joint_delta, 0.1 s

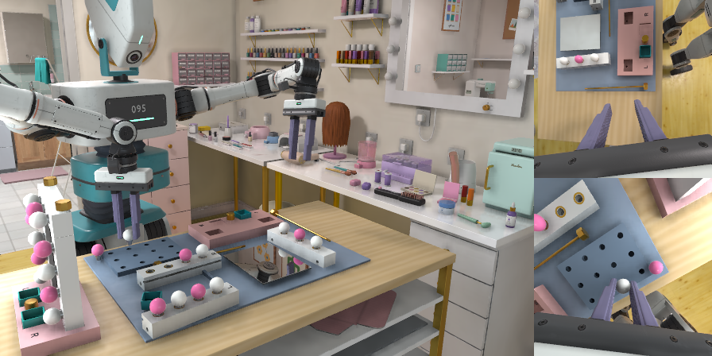R joints 117 46 -122 133 -83 69 -45, 325 -176 62, 0 0 -100, -82 -57 0, 27. L joints 111 59 -96 88 110 -91 -66, 502 305 205, 9 -23 -97, -99 11 -11, 47. Torso joints 364. Base. Camera 1273 -780 503, -61 74 -27, 77 64 1

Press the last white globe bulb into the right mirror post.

R498491523407545529414473 L500500500499500500500500 B500500500
